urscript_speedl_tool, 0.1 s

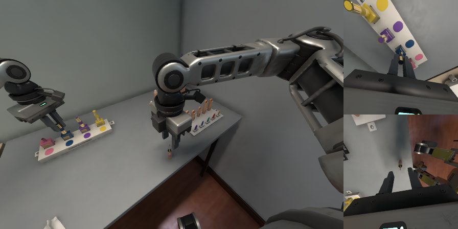R -5 291 218, 0 100 0, 63 0 -78, 38. L -429 317 300, 0 100 0, -22 0 -98, 13. Base. Head -16 41. Camera 402, 0 65 76, 100 0 0

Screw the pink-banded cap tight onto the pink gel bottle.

speedl(in_tool([0.000, 0.000, 0.000, 0.00, 0.00, 0.00]), a=5) # right
rq_move(166) # right
speedl(in_tool([-0.001, 0.000, 0.000, 0.04, 0.07, 2.16]), a=5) # left
rq_move(255) # left
set_base([0.000, 0.000, 0.00])
set_head([0.00, 0.00])
